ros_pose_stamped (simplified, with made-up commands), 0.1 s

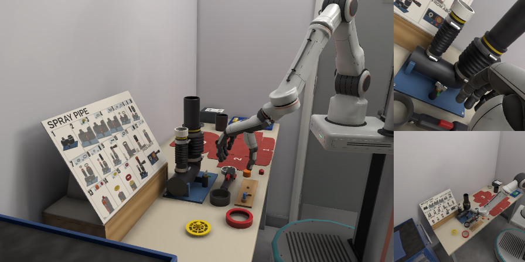R 542 331 118, 7 -5 -100, 91 -40 8, 90, tips 22 10 177, 30 121 178, 6 121 178, -18 124 172, -39 123 155. Base. Camera 563 1388 586, 11 -94 -32, -99 -12 1
pose: {position: {x: 0.5421, y: 0.3307, z: 0.1180}, orientation: {x: 0.838, y: 0.545, z: 0.015, w: 0.038}}
gripper: {position: 0.0895}
thumb: {thumb_x: 0.0217, thumb_y: 0.0102, thumb_z: 0.1766}
index: {index_x: 0.0298, index_y: 0.1212, index_z: 0.1780}
middle: {middle_x: 0.0061, middle_y: 0.1208, middle_z: 0.1779}
ring: {ring_x: -0.0179, ring_y: 0.1238, ring_z: 0.1725}
little: {little_x: -0.0391, little_y: 0.1229, little_z: 0.1554}
base: {forward: 0.0000, left: 0.0000, turn_left: 0.000}

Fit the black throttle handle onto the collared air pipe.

pose: {position: {x: 0.5696, y: 0.3876, z: 0.1258}, orientation: {x: 0.852, y: 0.523, z: 0.004, w: 0.017}}
gripper: {position: 0.0785}
thumb: {thumb_x: 0.0217, thumb_y: 0.0202, thumb_z: 0.1766}
index: {index_x: 0.0298, index_y: 0.1151, index_z: 0.1780}
middle: {middle_x: 0.0061, middle_y: 0.1191, middle_z: 0.1779}
ring: {ring_x: -0.0180, ring_y: 0.1208, ring_z: 0.1724}
little: {little_x: -0.0391, little_y: 0.1230, little_z: 0.1554}
base: {forward: 0.0001, left: -0.0001, turn_left: 0.000}
